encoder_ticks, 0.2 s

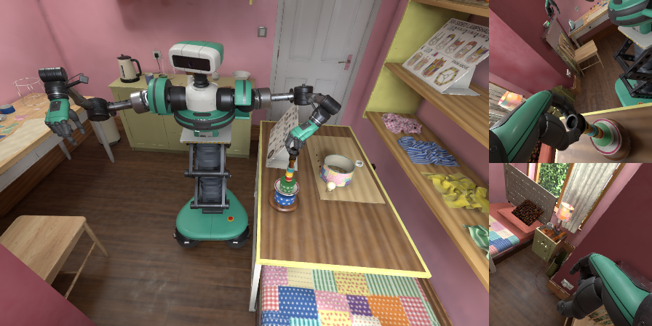R joints 38 76 13 105 89 -100 15, 417 -411 1208, 0 17 -99, 100 10 1, 39, tips 15 10 125, 15 83 126, 6 44 74, -10 40 66, -21 39 59. L joints 73 99 -50 99 131 -92 -63, 354 424 1123, -1 0 -100, -31 95 0, 24, tips 16 -27 124, 24 -67 125, 6 -67 125, -10 -43 56, -22 -42 51. Torso joints 272. Base. Camera 1147 172 1705, -77 4 -64, 2 100 3
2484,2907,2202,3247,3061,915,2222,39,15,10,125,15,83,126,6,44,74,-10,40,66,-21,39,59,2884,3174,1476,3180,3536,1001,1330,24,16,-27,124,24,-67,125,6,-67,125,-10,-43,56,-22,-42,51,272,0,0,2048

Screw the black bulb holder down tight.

2483,2907,2203,3248,3061,915,2222,39,15,10,125,15,84,126,6,44,74,-10,40,66,-21,39,59,2884,3175,1478,3180,3534,1000,1334,9,16,-35,122,23,-62,124,6,-63,124,-10,-43,56,-21,-41,52,272,0,0,2048
